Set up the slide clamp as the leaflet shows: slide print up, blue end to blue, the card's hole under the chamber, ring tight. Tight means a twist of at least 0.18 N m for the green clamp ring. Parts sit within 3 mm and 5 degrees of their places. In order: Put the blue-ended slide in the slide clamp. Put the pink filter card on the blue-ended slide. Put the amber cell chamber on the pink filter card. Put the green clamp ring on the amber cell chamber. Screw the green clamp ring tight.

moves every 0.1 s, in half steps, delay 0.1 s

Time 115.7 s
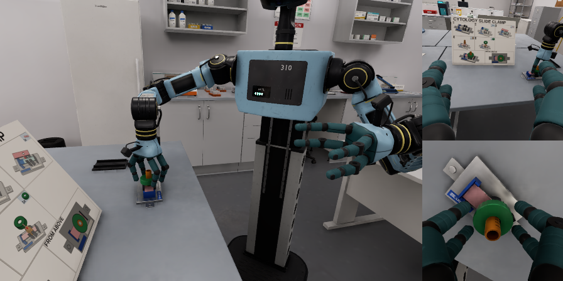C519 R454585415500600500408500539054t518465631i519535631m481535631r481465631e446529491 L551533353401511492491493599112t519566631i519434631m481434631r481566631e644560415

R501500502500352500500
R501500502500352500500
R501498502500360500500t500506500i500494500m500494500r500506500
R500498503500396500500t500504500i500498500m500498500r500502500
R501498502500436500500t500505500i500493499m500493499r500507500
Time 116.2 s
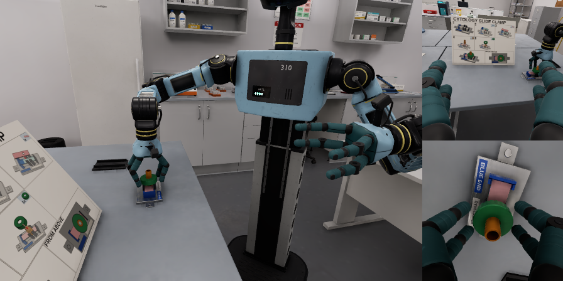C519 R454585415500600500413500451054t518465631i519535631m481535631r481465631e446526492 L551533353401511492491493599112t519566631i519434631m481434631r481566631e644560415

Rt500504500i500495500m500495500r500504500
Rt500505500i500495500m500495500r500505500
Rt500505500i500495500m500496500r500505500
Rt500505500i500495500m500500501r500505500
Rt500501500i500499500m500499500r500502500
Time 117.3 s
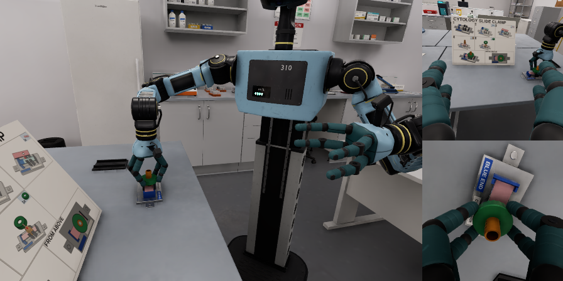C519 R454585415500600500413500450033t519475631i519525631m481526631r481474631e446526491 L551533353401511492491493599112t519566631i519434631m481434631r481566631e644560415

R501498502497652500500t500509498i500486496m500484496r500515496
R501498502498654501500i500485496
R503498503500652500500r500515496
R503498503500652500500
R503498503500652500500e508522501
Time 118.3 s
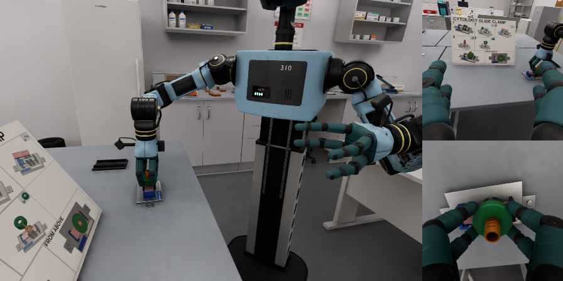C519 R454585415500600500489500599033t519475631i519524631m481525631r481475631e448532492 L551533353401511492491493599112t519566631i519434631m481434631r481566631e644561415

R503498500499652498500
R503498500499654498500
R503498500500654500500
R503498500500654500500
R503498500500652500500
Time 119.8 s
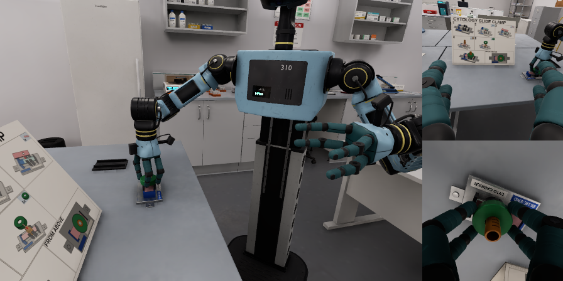C519 R454585415500600500562500421039t519472631i519527631m481528631r481471631e455544491 L551533353401511492491493599112t519566631i519434631m481434631r481566631e644560415

R501500502500382500500t500494500i500507500m500505500r500494500
R501500502503362500500m500502500r500498500
R500498503501356502500
R501498502500352500500
R500498503500352500500
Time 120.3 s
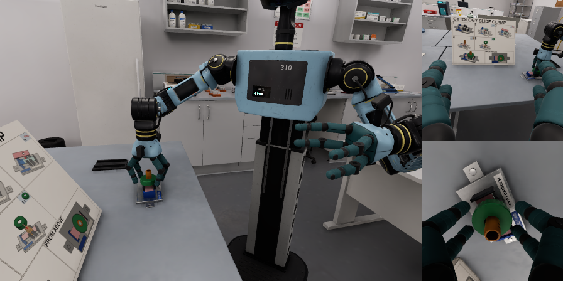C519 R454585415500600500600500491055t519464631i519535631m481535631r481465631e452539491 L551533353401511492491493599112t519566631i519434631m481434631r481566631e644560415

R501498502500352500500
R500500503500352500500
R501498502500352500500
R501500502500352500500
R501498502500352500500
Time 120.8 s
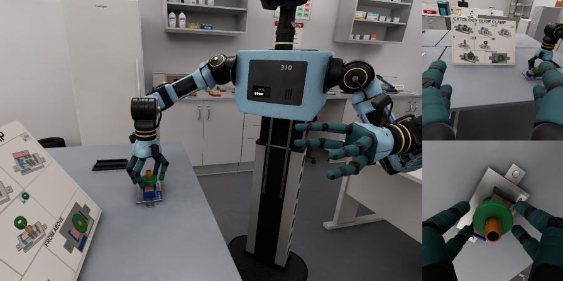C519 R454585415500600500560500580055t519464631i519535631m481535631r481465631e449535492 L551533353401511492491493599112t519566631i519434631m481434631r481566631e644561415

R501498502500352500500
R501498502501352502500
R501498502500354500500
R500500503500354500500
R500498503500354500500
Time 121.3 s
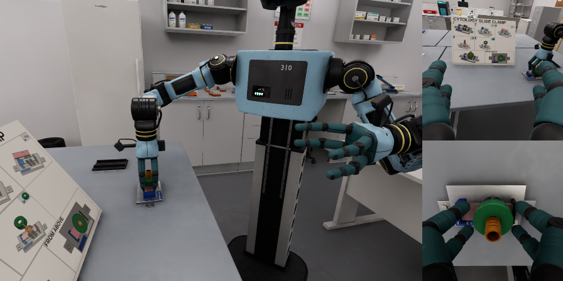C519 R454585415500600500464500593055t519464631i519535631m481535631r481465631e448531491 L551533353401511492491493599112t519566631i519434631m481434631r481566631e644560415

R500500503500352500500
R501498502500352500500
R501498502500352500500
R501498502500352500500
R501498502500352500500
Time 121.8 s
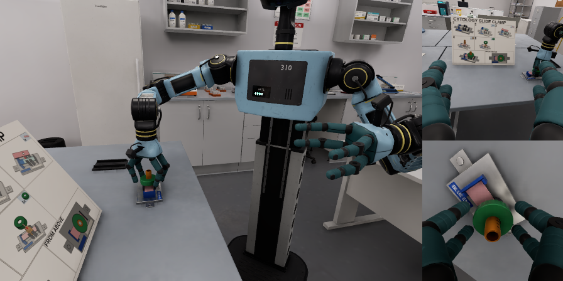C519 R454585415500600500404500529055t519464631i519535631m481535631r481465631e446528491 L551533353401511492491493599112t519566631i519434631m481434631r481566631e644560415

R501500502500352500500
R501500502500352500500
R501500502500376500500t500512500i500488500m500488500r500512500
R501498502500416500500
R501498502500456500500t500505500i500495500m500496500r500504500
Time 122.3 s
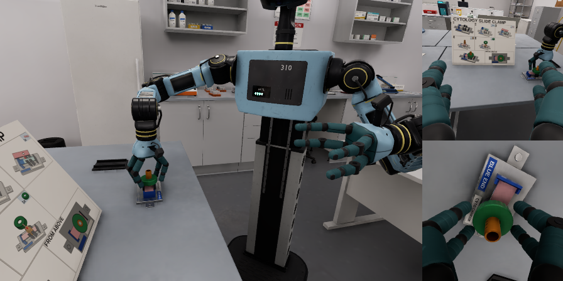C519 R454585415500600500428500431045t519470631i519531631m481530631r481469631e446526492 L551533353401511492491493599112t519566631i519434631m481434631r481566631e644560415

Rt500503499i500494499m500494499r500506499
R501498502500494500500t500506498i500489497m500488497r500512497
Rt500508498i500486496m500485496r500515496
Rt500505499i500490498m500489498r500511498
Rm500490497r500510497
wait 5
R501496502500546500500
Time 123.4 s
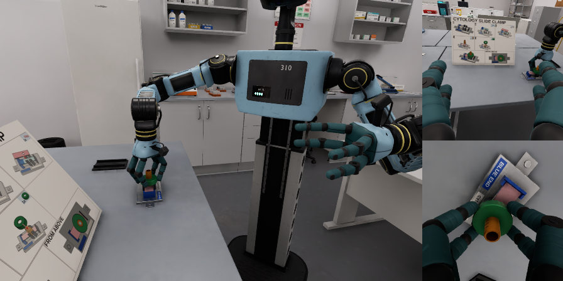C519 R454585415500600500437500422034t519475630i519525631m481526631r481474631e445526492 L551533353401511492491493599112t519566631i519434631m481434631r481566631e644560415

R501496502500592500500
R501496502500632500500
R503498503500646500500t500506499i500489497m500488497r500512497
R503498503500652500500t500507498i500488496m500487496r500514496
R503498503500652500500t500508498i500486496m500485496r500516496
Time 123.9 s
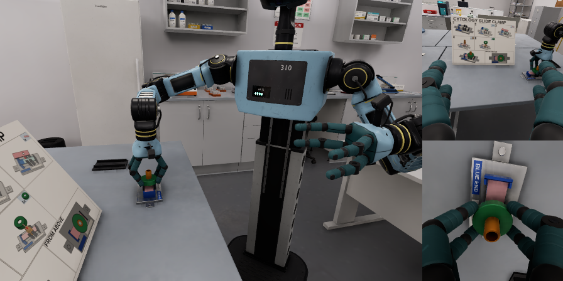C519 R454585415500600500405500469034t519475630i519525631m481526631r481474631e446527491 L551533353401511492491493599112t519566631i519434631m481434631r481566631e644561415

R503496503498652501500r500515496
R503496503498652501500
R503496503498654501500
R503496500500654500500
R503496500500654500500e510524497
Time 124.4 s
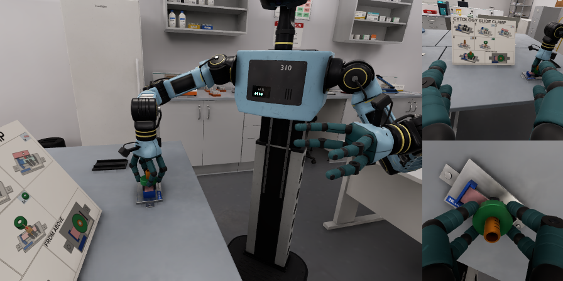C519 R454585415500600500425500566034t519475630i519525631m481525631r481475631e447529492 L551533353401511492491493599112t519566631i519434631m481434631r481566631e644560415

R503496500500652500500
R504496502498652501500
R503496500498652501500
R503496500498654501500
R503496500499654498500
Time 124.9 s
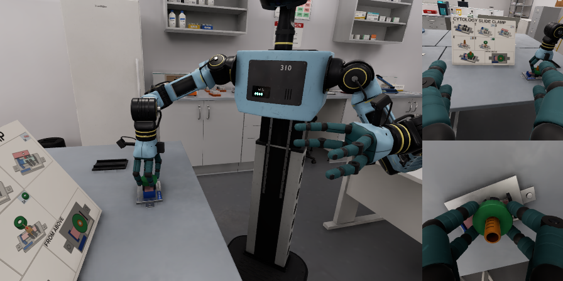C519 R454585415500600500509500600033t519475630i519525631m481525631r481475631e448533492 L551533353401512492491493599112t519566631i519434631m481434631r481566631e644561415

R503496500499654498500
R503496500500654500500
R503496500500652500500
R503496500500652500500
R501496502498652501500
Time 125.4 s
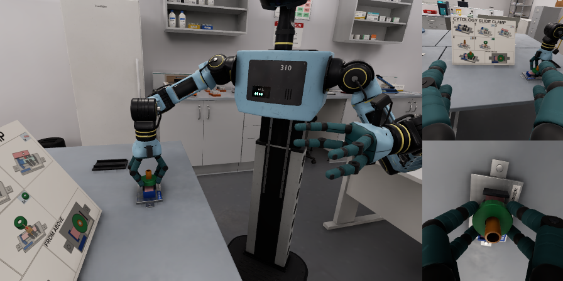C519 R454586415500600500595500532033t519475630i519525631m481525631r481474631e450537492 L551533353401512492491493599112t519566631i519434631m481434631r481566631e644561415

R501496502498654501500
R501496502500654500500
R501496502500646500500t499506499i500489497m500489497r500512497
R501498502500604500500t500502499i500496499m500496499r500504499
R501496502500554500500t500499500i500501500m500501500r500499500
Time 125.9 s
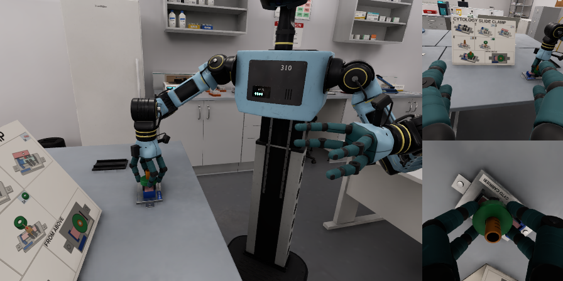C519 R454586415500600500576500434034t519475630i519525631m481525631r481474631e453542491 L551533353401511492491493599112t519566631i519434631m481434631r481566631e644561415

R501496502500506500500t500497500i500503500m500503500r500497500
R501498502500474500500t500495500i500505500m500505500r500495500
R501498502500432500500t500491500i500509500m500509500r500491500
R501498502500394500500r500493500
R501498502500366500500i500505500m500505500r500496500
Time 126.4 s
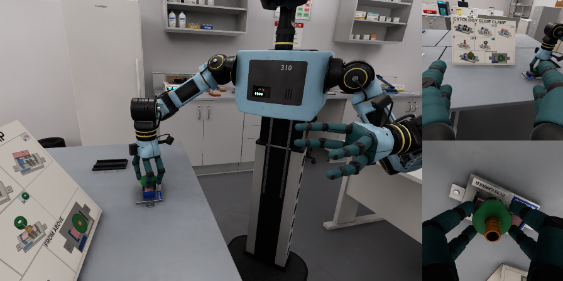C519 R454585415500600500565500424042t519471630i519529631m481529631r481470631e454542491 L551533353401511492491493599112t519566631i519434631m481434631r481566631e644561415

R501500502500354500500
R501500502500350500500
R500500503500348500500
R500498503500348500500
R500498503500348500500
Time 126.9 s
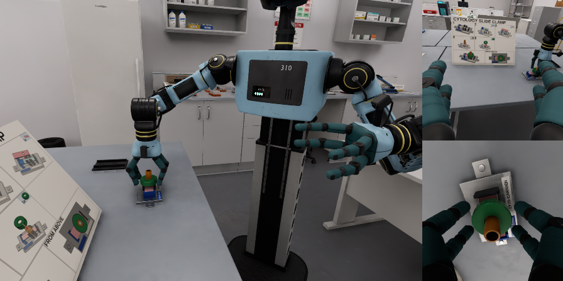C519 R454585415500600500599500514054t519465630i519535631m481535631r481465631e450537491 L551533353401511492491493599112t519566631i519434631m481434631r481566631e644561415

R501498502500348500500
R501498502500348500500
R501498502500348500500
R501498502500348500500
R501498502500348500500
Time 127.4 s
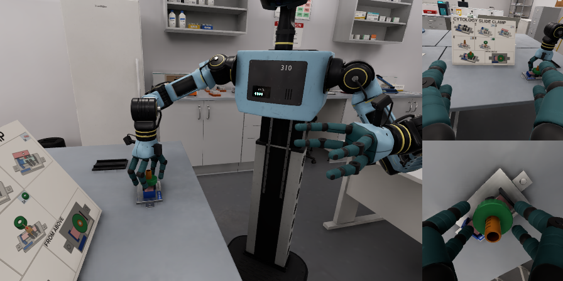C519 R454585415500600500547500588054t519465630i519535631m481535631r481465631e448533492 L551533353401511492491493599112t519566631i519434631m481434631r481566631e644561415

R501498502498348501500
R501500502500348500500
R501500502500348500500
R501500502500348500500
R500498503500348500500
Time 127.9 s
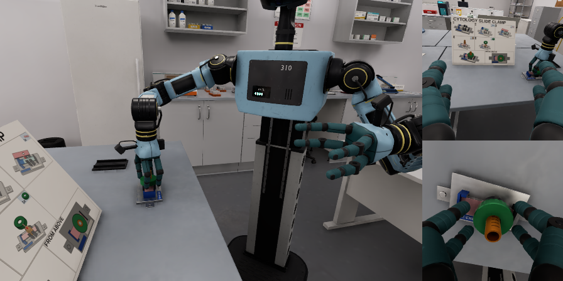C519 R454585415500600500439500579054t519465630i519535631m481535631r481465631e447530491 L551533353401511492491493599112t519566631i519434631m481434631r481566631e644561415

R500498503500348500500
R500498503500348500500
R501498502500348500500
R501498502500348500500
R501498502500348500500
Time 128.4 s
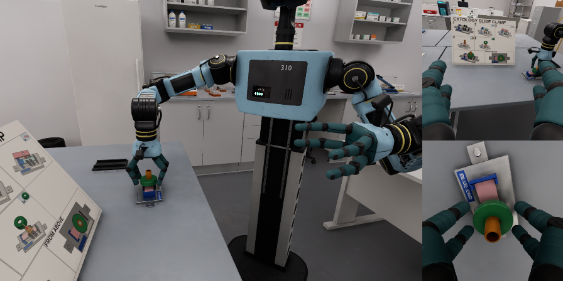C519 R454585415500600500401500488054t519465630i519535631m481535631r481465631e446527492 L551533353401511492491493599112t519566631i519434631m481434631r481566631e644561415

R501500502500356500500t499506500i500494500m500494500r500506500
R501500502500392500500t499512500i500488500m500488500r500512500
R501500502500434500500t500509500i500492500m500492500r500508500
Rt500503500i500494499m500494499r500506499
Rt500505499i500490498m500490498r500510498
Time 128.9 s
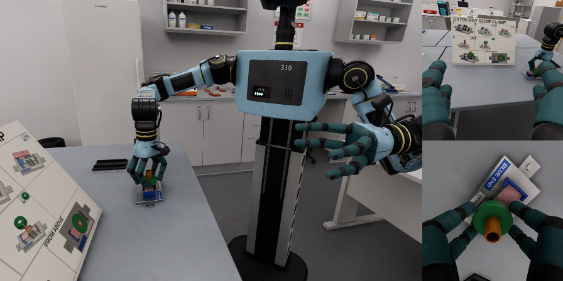C519 R454585415500600500442500419040t518472631i519528631m481529631r481472631e445525492 L551533353401511492491493599112t519566631i519434631m481434631r481566631e644561415

Rt500507498i500487496m500486496r500514496
Ri500487497
hold
Rt500504499i500491498m500491498r500510497
R501498502500524500500
R501498502500568500500
R501498502500612500500r500510498
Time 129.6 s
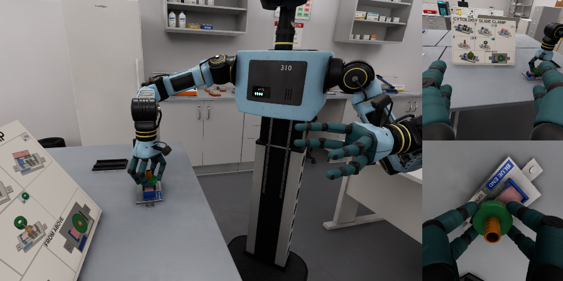C519 R454586415500600500447500415034t519475630i519525630m481526631r481474630e445525491 L551533353401511492491493599112t519566631i519434631m481434631r481566631e644561415

R501498502500638500500
R501498502500648500500t500505499i500489497m500488497r500513497
R503498503500652500500t500507498i500487496m500486496r500515496
R503498503498652501500i500486496m500485496
R503498503498654501500
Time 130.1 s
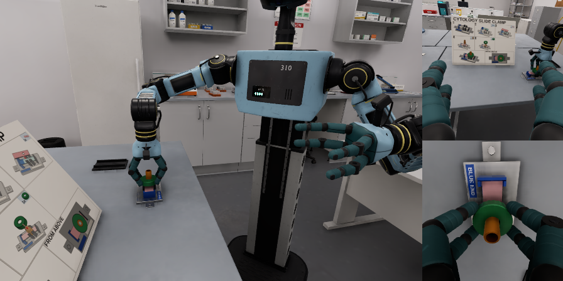C519 R454586415500600500403500475033t519475630i519525630m481526631r481474631e446527491 L551533353401511492491493599112t519566631i519434631m481434631r481566631e644561415

R503498503498654501500
R503498503499654498500r500515496
R503498503499652498500e509522498
R504498502500652500500
R504498502500652500500
